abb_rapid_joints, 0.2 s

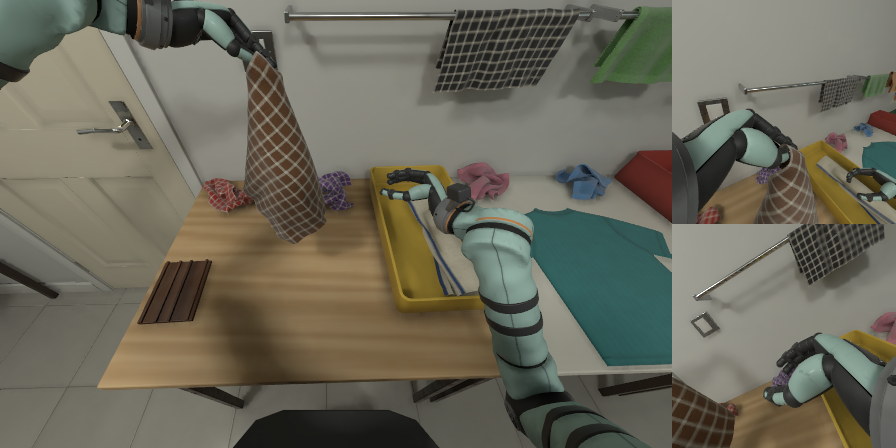R joints 26 18 -5 130 46 -76 107, 517 -103 261, 40 88 -26, 91 -42 0, 31, tips 13 17 105, 18 61 106, 3 61 105. L joints 89 70 -45 101 115 -62 79, 540 99 451, -3 -75 -66, -98 14 -12, 0, tips 14 -39 103, 19 -44 106, 4 -34 103. Torso joints 235. Base. Head 0 40. Camera 148 0 558, 67 0 -74, 0 -100 0
T_ROB_R: MoveAbsJ [26.2,18.2,-5.4,130.2,46.4,-75.5,106.6], vmax, fine, tool0;
T_ROB_R: g_MoveTo 31.3;
T_ROB_R: Set_thumb [12.7,17.4,104.6];
T_ROB_R: Set_index [17.8,61.2,105.5];
T_ROB_R: Set_middle [3.5,61.4,105.4];
T_ROB_L: MoveAbsJ [89.1,69.9,-44.8,100.8,114.8,-61.8,79.4], vmax, fine, tool0;
T_ROB_L: g_MoveTo 0.0;
T_ROB_L: Set_thumb [13.9,-38.9,103.2];
T_ROB_L: Set_index [18.6,-43.6,106.0];
T_ROB_L: Set_middle [3.8,-34.1,103.5];
Set_torso [235.1];
Set_base [0.0,0.0,0.0];
Set_head [-0.1,40.2];

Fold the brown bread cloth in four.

T_ROB_R: g_MoveTo 31.1;
T_ROB_R: Set_thumb [12.2,17.3,104.5];
T_ROB_R: Set_index [17.8,61.4,105.5];
T_ROB_R: Set_middle [3.4,61.5,105.4];
T_ROB_L: g_MoveTo 0.1;
T_ROB_L: Set_thumb [17.1,-67.7,85.2];
T_ROB_L: Set_index [14.9,-18.1,91.6];
T_ROB_L: Set_middle [5.2,-26.7,97.4];
Set_base [0.0,0.1,0.0];
